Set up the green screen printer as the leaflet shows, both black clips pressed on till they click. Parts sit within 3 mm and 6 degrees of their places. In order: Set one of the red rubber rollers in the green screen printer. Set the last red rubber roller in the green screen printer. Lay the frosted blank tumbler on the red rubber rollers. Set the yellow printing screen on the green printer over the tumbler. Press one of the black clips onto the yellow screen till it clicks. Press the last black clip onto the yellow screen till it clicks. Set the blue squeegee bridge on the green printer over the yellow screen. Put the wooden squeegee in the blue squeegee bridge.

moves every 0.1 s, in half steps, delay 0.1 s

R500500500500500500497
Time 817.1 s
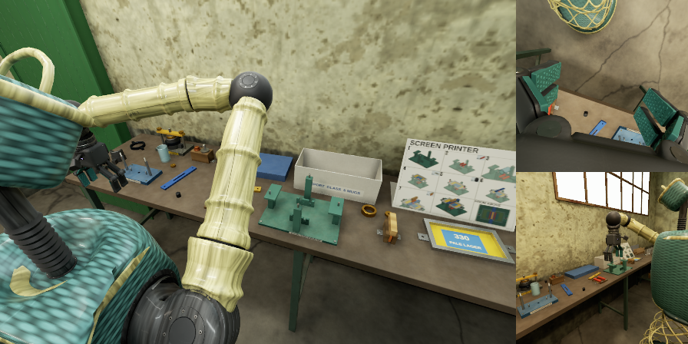C535 R372618400499600499404499528112e493552404

R510506506
R524516518500500500493
R543526529500502500500
R559536541500502500493
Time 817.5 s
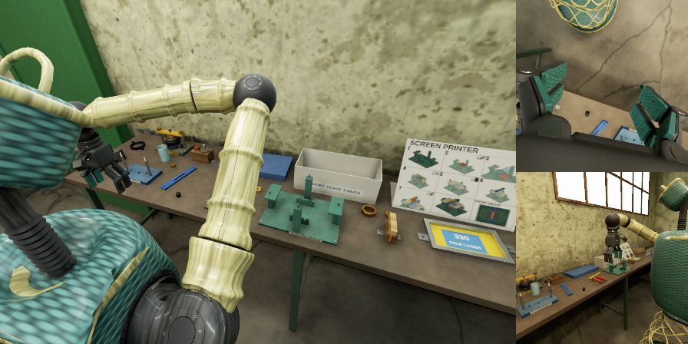C535 R376620403499600499404499528102e496554405

R568544549500502500500
R573548553500504500493
R576548552
R576546552500502500493
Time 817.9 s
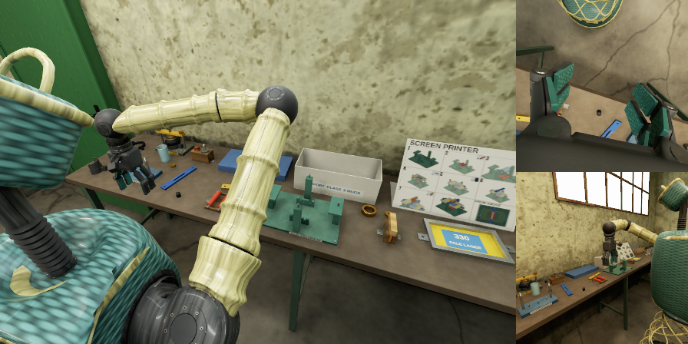C535 R392630414499600499405499531088e510561405

R577548555501502498500
R577548555501504498493
R575548554
R575548554500502500493
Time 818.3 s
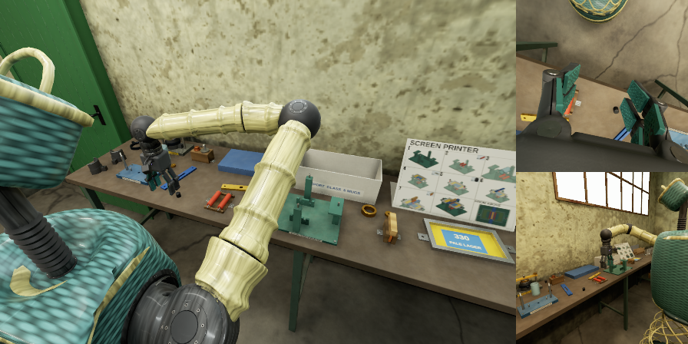C535 R409641426499600499405499533073e525570403

R576548552501502498500
R577548555501504498493
R575548554
R575548554502502501493
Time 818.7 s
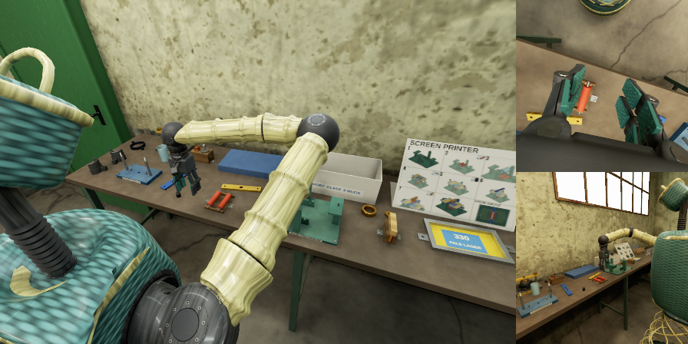C535 R426652438499600499406499535058e538579399

R577550555503502499500
R577548555501504498495
R570546550e536538484
R561544545500502500500
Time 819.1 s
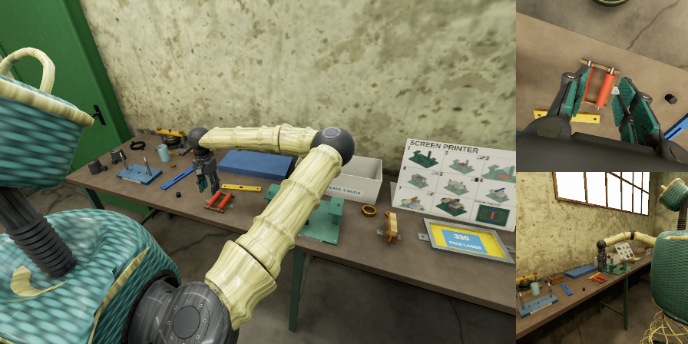C535 R443663450499600499407499537046e548587394

R547546534
R530546521
R513540510
R502530504501502498500
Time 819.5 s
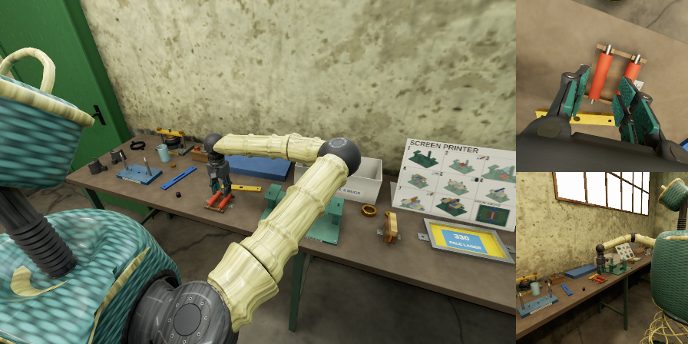C535 R453674456499600499407499537045e553595392

R499516502
hold
R500500500
hold
hold
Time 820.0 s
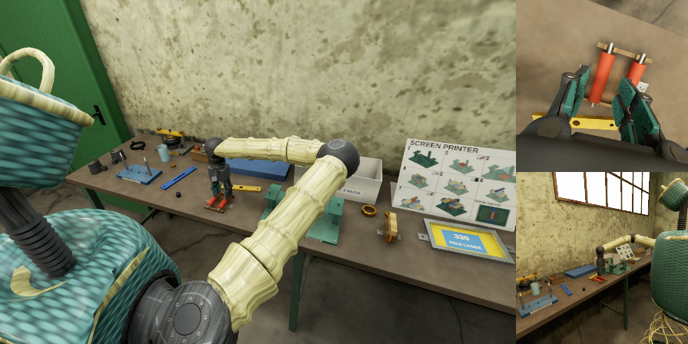C535 R453677457499600499407500538046e553597393

R500510500
R503526499
R503538499499498502500
R502540501
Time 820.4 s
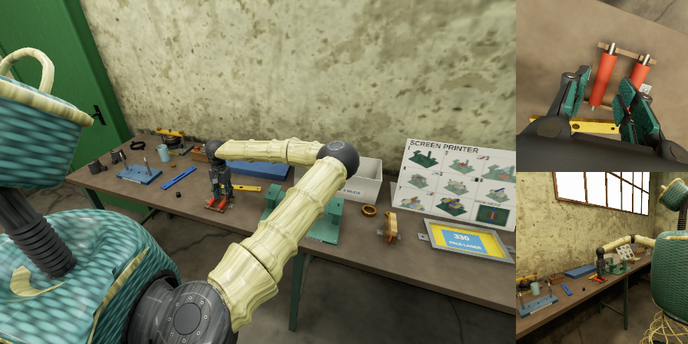C535 R454682457499600499407499537045e553599393

R500534500502500501500
R498526499
R498516499e501516503
hold
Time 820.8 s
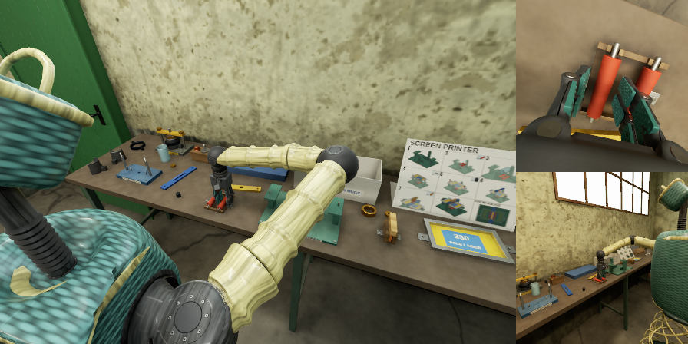C535 R454688457499600500407499537046e553602394

hold
R500498500500500500467
hold
hold
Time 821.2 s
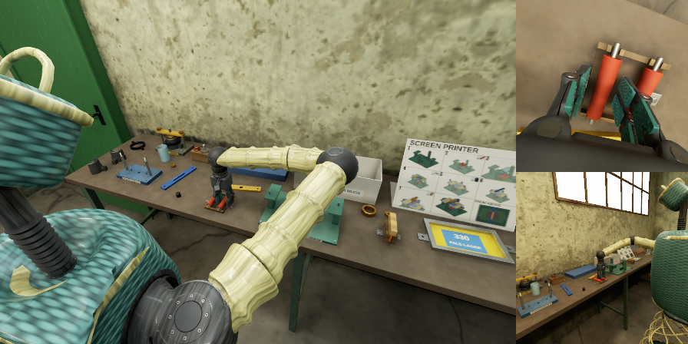C535 R454688457499600500407499537041e554603394

hold
hold
hold
R498478499
R498452499
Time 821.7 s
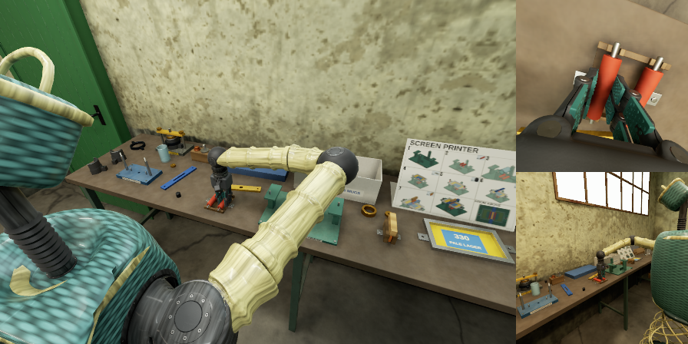C535 R454688457499600500407499537023e554603394

R501426498
R507410497
R525406494
R548414487e535468456
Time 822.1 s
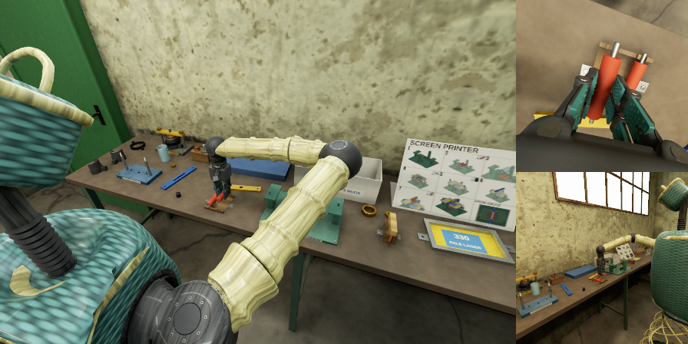C535 R454673456498600500407499537023e555595391

R576442479
R596470475
R604486473
R604492473
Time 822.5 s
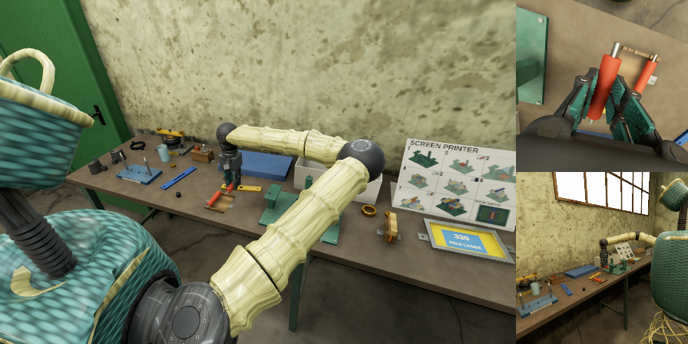C535 R470660452498600500407498537023e565591379

R604494473e557514423
R604494473e553516422
R604494473e550514420
R604494473e545514420
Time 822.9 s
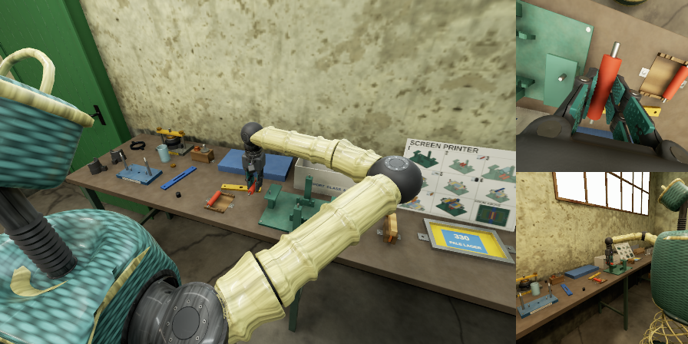C535 R496658446498600500407498537023e581594356

R604492473e542518420
R604492473
R604494473
R602496472
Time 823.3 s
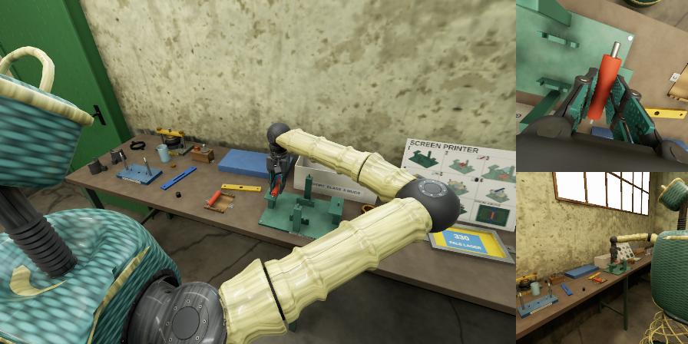C535 R520657440498600500407498537023e590598338

R599508474
R592526477
R567554483
R539572491e510532476
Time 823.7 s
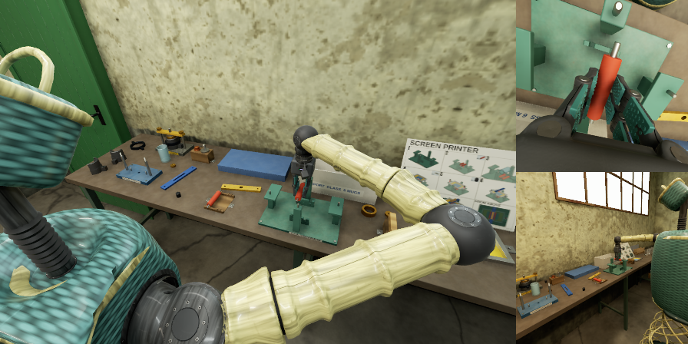C535 R539660434498600500407498537023e594601327

R515570498e505532496
R502558501
R496540500
R496526500
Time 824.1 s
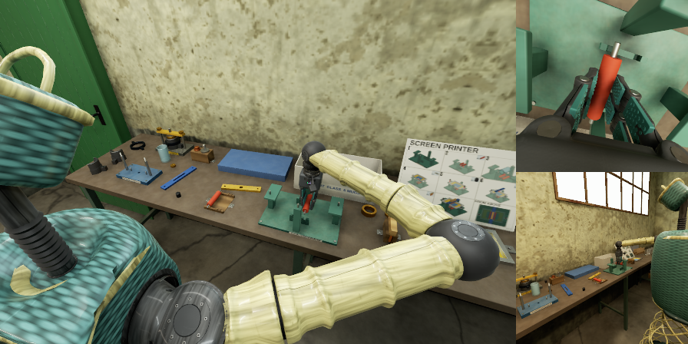C535 R545676433499600499407499537023e595608324

R498512499
hold
hold
hold
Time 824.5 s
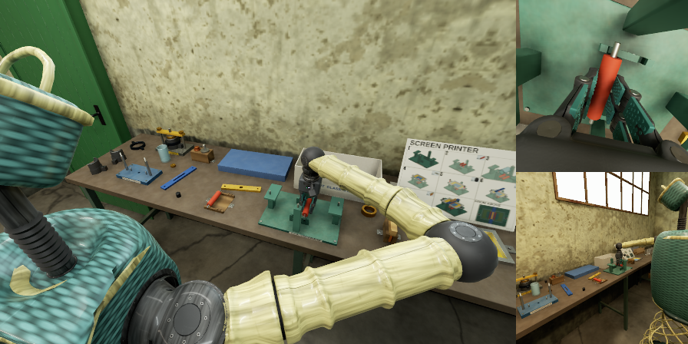C535 R545678433499600500407499537023e595608324

hold
R497498501
R497496501
R497496501
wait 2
R503506502
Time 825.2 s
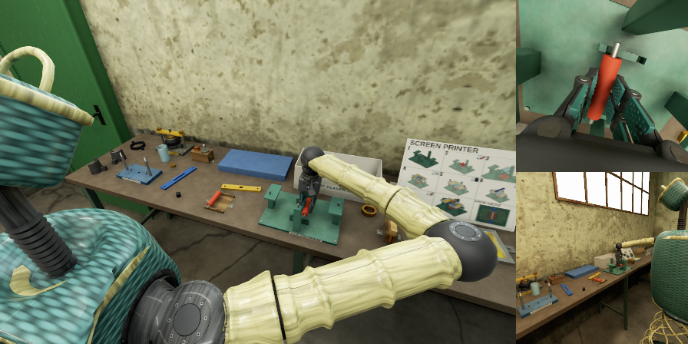C535 R544678433499600500407499537023e595608324

R505514503
R503518502
R500518500
R500516500
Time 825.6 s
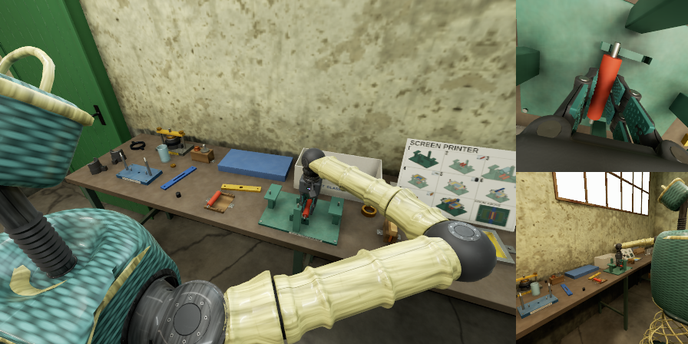C535 R545681434499600499407499537023e595609325

R500514500
R498508499
hold
hold
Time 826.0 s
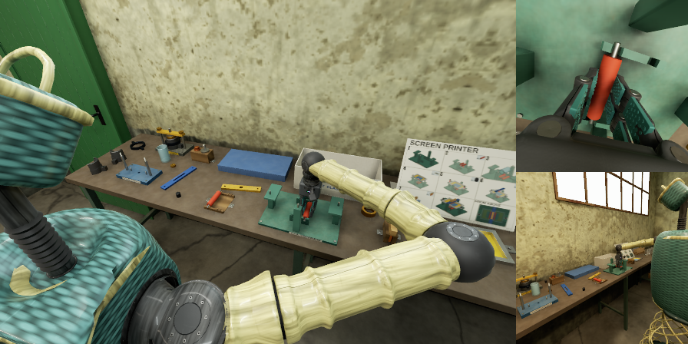C535 R545684433499600500407499537023e595610325

R497498501498502499510
R499498502498502499508
hold
hold
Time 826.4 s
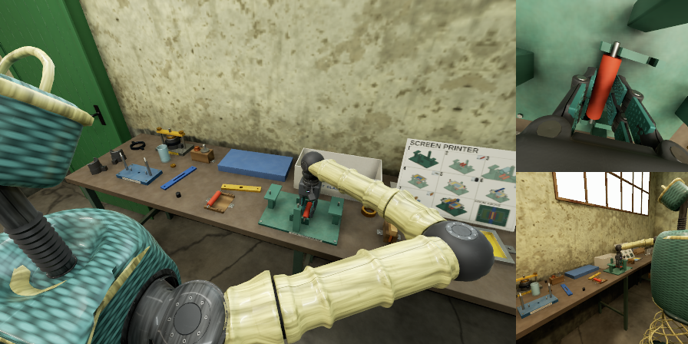C535 R545684434499600499407500538031e595610325

R498500499
hold
hold
hold
R500476500
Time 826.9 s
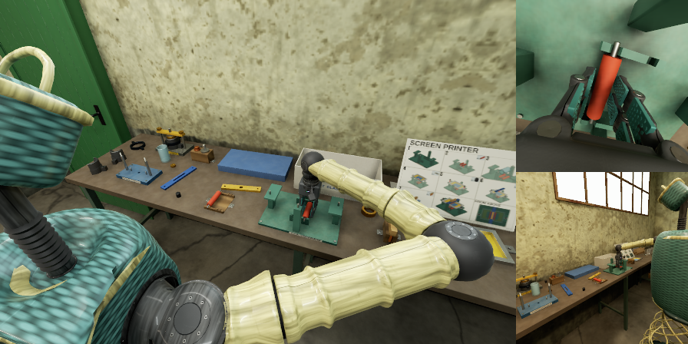C535 R545684434499600499408500538031e595610325

R500452500
R498428499
R494412499
R481404505e494474510
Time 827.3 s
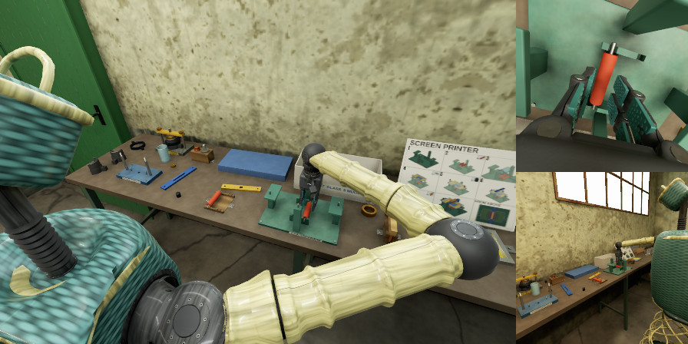C535 R545670433499600499408499538031e595605324

R460408511500498500503
R432438519
R409466526
R395490529
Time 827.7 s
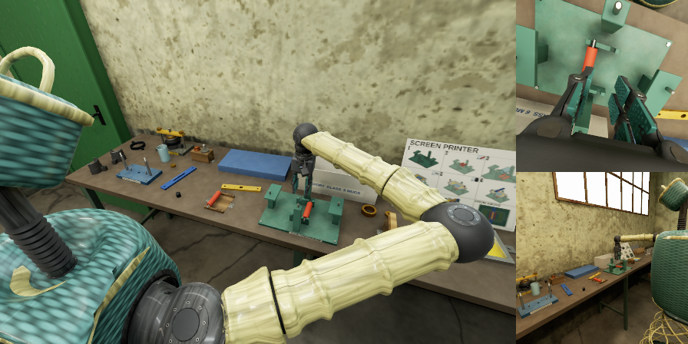C535 R531655437499600499407499537034e592598333

R393502528
R396506527e469490577
R395504529500500500504
R395504529
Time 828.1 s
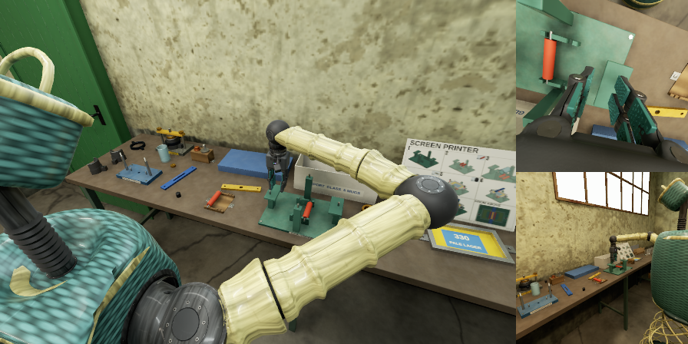C535 R508656444500600499407500537034e584594351

R395506529502500501505
R395506529
R395504529e448494580
R395504529
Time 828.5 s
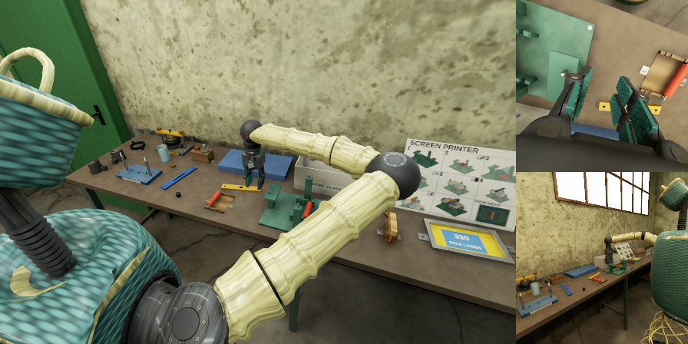C535 R485657450500600499407500537039e573591369

R396506527
R396504527
R395504529500500500504
R396510527
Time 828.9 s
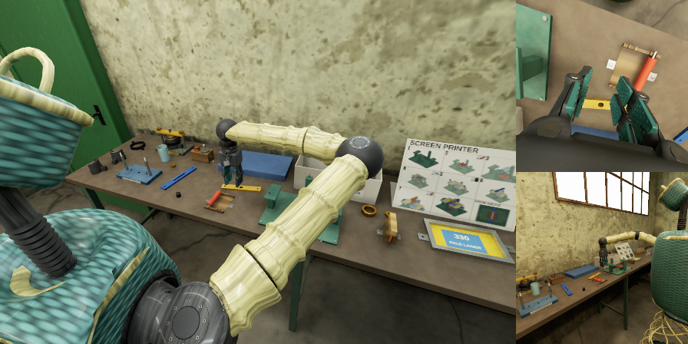C535 R462658456500600499407500537041e558588386

R399518527e430508567
R416536521501500503500
R440552517
R465558511
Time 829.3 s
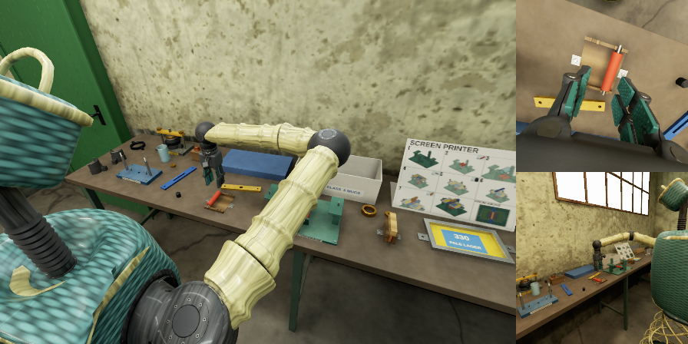C535 R444664461499600499407500537043e547590396

R485554505
R496542500
R500528500
R500512500
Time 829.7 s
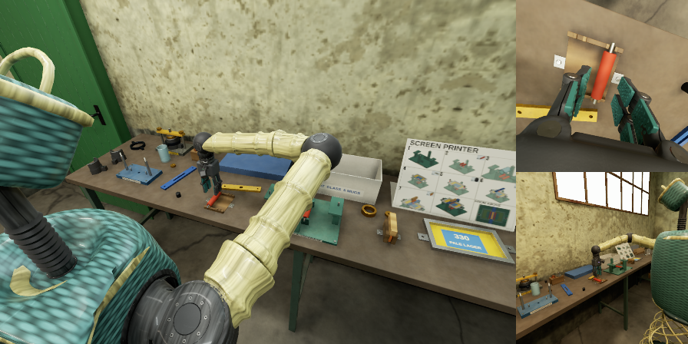C535 R441675462499600499407500537043e543595401

hold
hold
R500500500
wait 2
R501502498
hold
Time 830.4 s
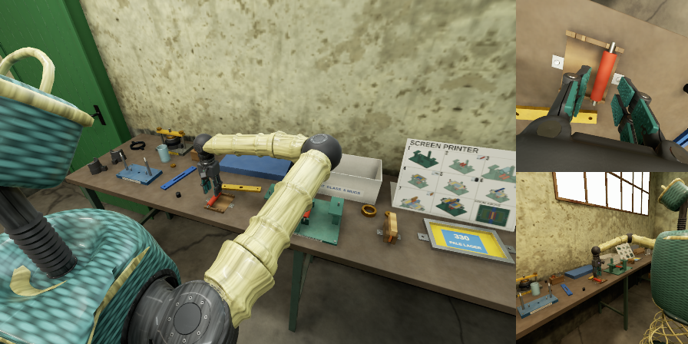C535 R441676462499600499407499537043e543596401

R500500500
hold
hold
R497518501
R497538501
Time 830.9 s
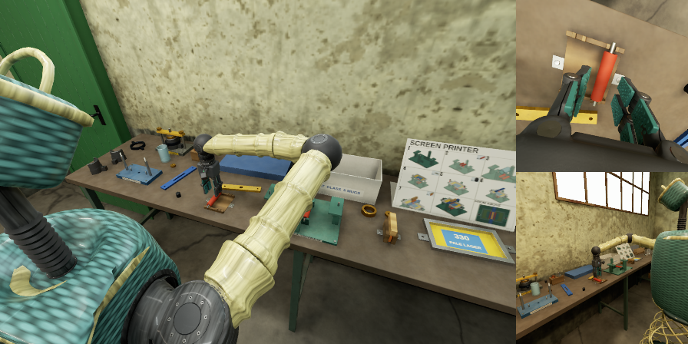C535 R441676462499600499407499537043e543596401

R497546501
R497540501
R498532499
R500524500
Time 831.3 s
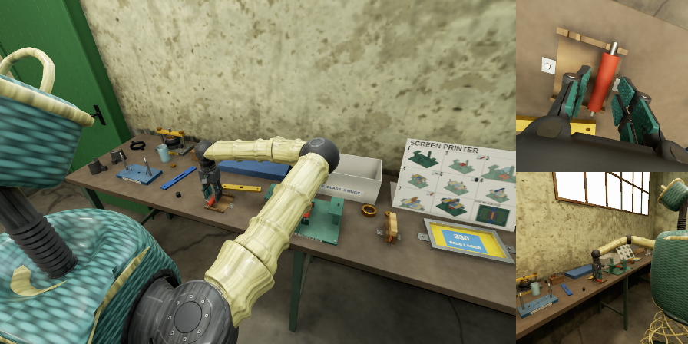C535 R440686462499600499407499537043e542601403

R500514500
hold
hold
R498498499500500500470
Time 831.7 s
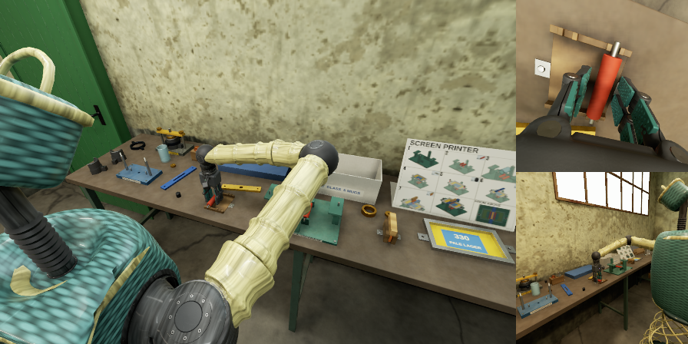C535 R441688462499600499407499537043e542602403

hold
hold
R500500500
hold
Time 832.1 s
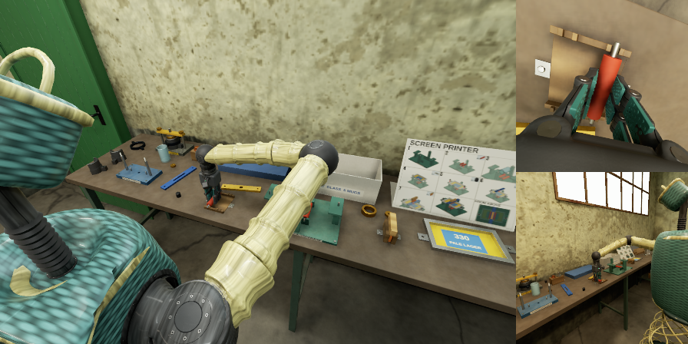C535 R440688462499600499407499537023e542602403

hold
R500478500
R500454500e504482493
R498428499e503474492
R501414498e502462489
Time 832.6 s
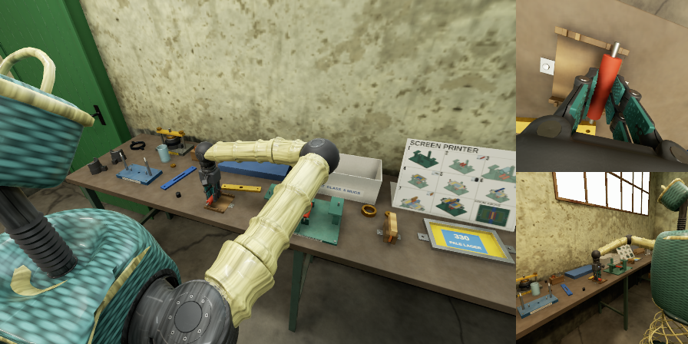C535 R440681462499600499407499537023e543598402

R509402496
R523402493
R551420487
R578446480
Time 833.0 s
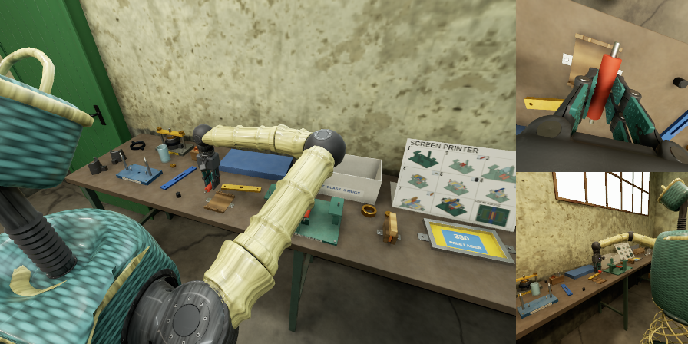C535 R444660461499600499407499537023e548588395

R595474476
R600492475
R601500473
R602500472e568516429
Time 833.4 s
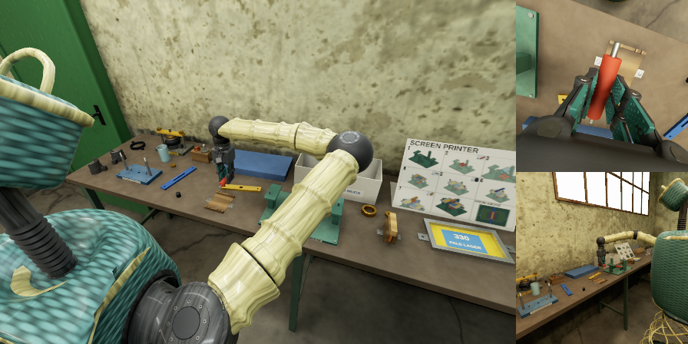C535 R463656457498600499407499537023e559587384

R602498472e563518429
R601500473e557514427
R600500475e553514427
R601498473e548514426
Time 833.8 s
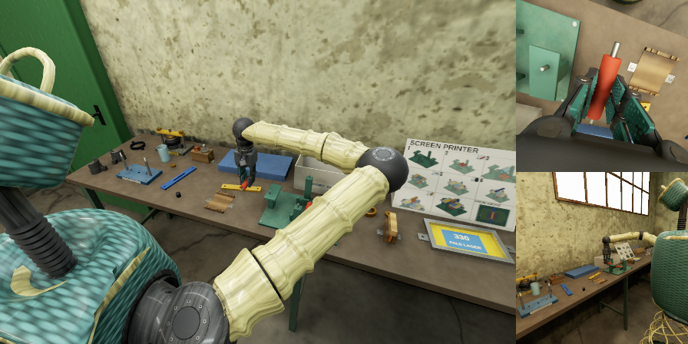C535 R486656450498600499407499537023e574591368

R601498473e549516422
R601498473
R601500473
R600502475
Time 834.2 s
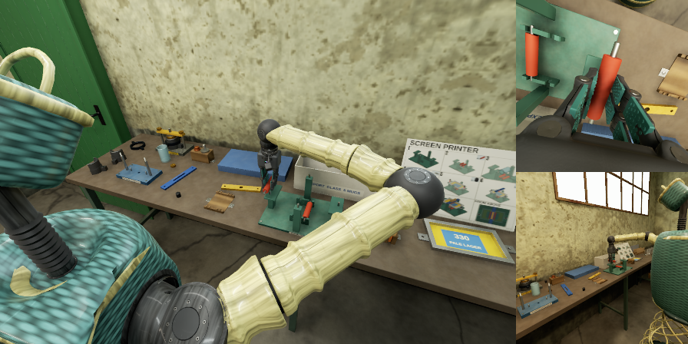C535 R509656444498600499407499537023e584595350

R596514475
R587532477
R564554484e519534458
R537570490e512538481
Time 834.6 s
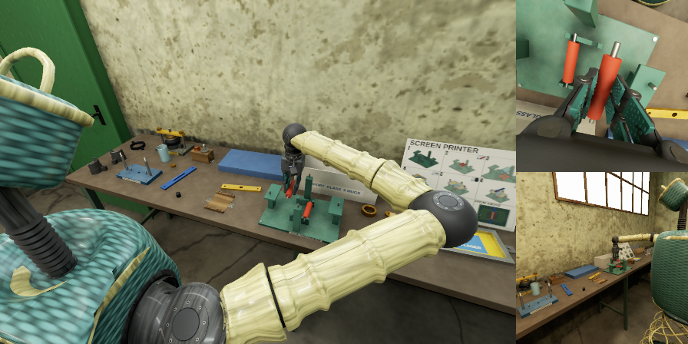C535 R530659439498600499407499537023e591599335

R515566498
R502554501
R496538500
R496524500
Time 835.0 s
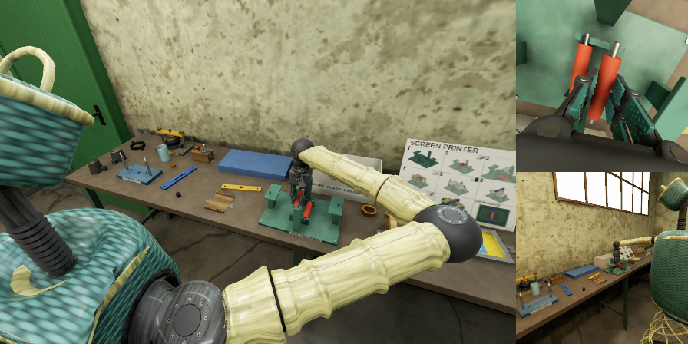C535 R535675438499600499407499537023e593606333

R498512499
hold
hold
hold
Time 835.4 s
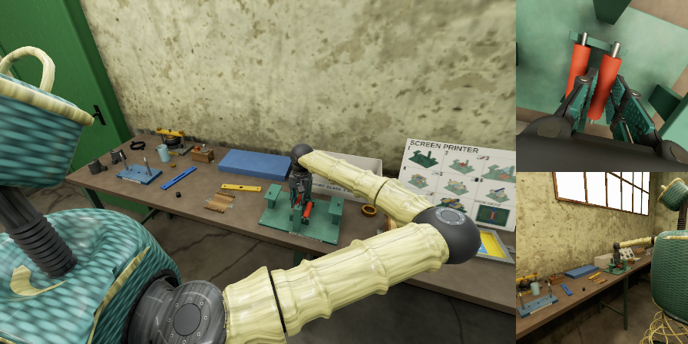C535 R535677437499600499407499537023e593606333

hold
hold
R497496501
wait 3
R498510499
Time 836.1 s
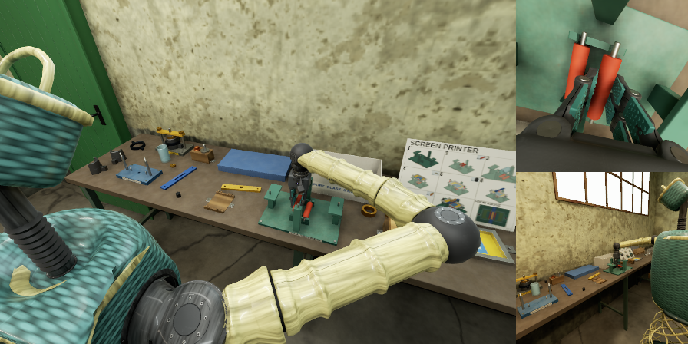C535 R535677438499600499407499537023e593606333

R498520499501502498500
R497522501
R499520502
R500518500
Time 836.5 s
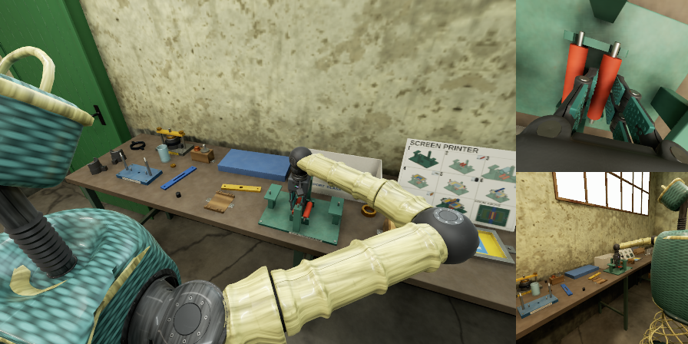C535 R535682438500600499408500538023e593608333

R498514499
R498508499
hold
hold
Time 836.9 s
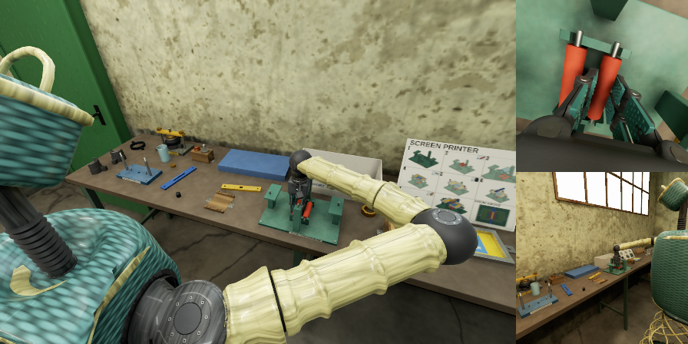C535 R535684437500600500408500538023e593608333

R499498502500500500510
R499498502500500500508
hold
R498500499
hold
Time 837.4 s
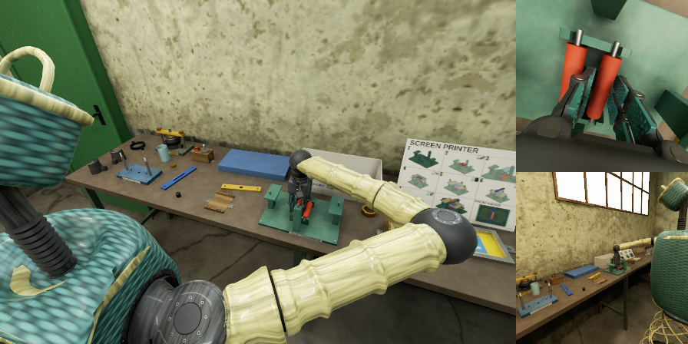C535 R535684438500600500408500538031e593608334

hold
hold
R498478499
R498452499
R497426501
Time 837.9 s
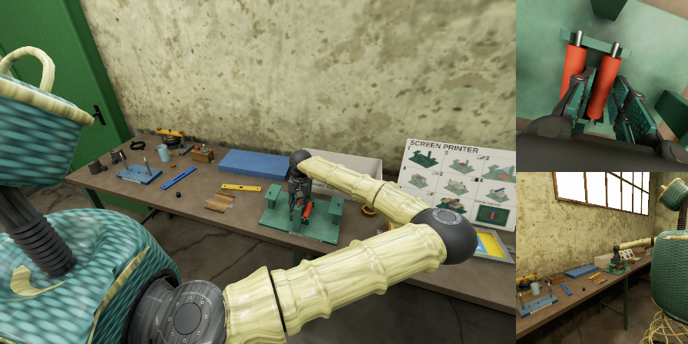C535 R535681438499600500408500538031e593606333

R491412504500502500503e497474498
R471410517499506506503e489476521
R448422534497512512504
R427450549495520516500
